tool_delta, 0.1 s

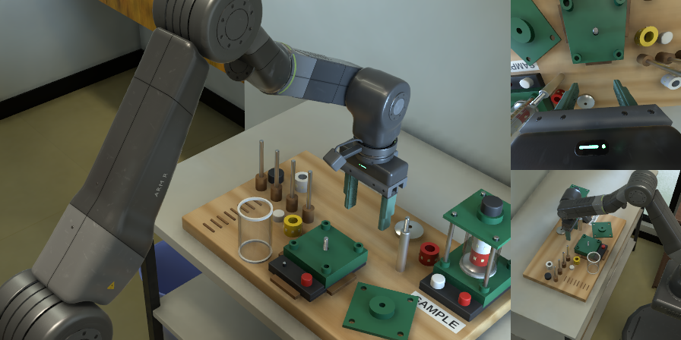R 190 847 1029, 0 100 0, -66 0 75, 66. Base. Camera 946, 0 59 80, 100 0 0

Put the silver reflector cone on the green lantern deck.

R451480508500499500500 B500500500
